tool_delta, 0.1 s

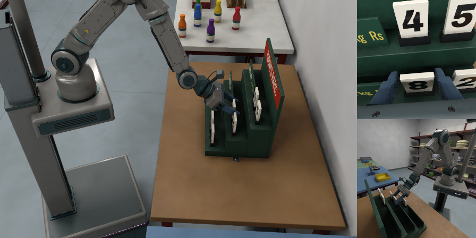R 214 876 1013, 82 58 -4, -6 0 -100, 59. Base. Camera 1017, 0 68 73, 100 0 0

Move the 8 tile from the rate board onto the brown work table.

R500501500500500500492
